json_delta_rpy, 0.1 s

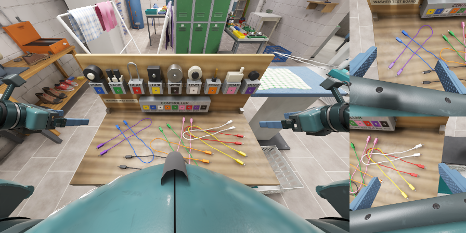R 369 -359 258, 59 23 -78, 34 -94 -2, 110. L 373 361 267, 61 -22 -76, -34 -94 1, 110. Base. Head 0 49. Camera 107 0 574, 66 0 -75, 0 -100 0

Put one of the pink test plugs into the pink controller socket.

{"right": {"position": {"x": 3.0, "y": 5.1, "z": -3.0}, "rotation": {"roll": 0.0, "pitch": 0.0, "yaw": -0.5}, "grip": 0.64}, "left": {"position": {"x": 0.2, "y": 0.2, "z": 1.1}, "rotation": {"roll": 0.0, "pitch": 0.5, "yaw": -1.5}}}
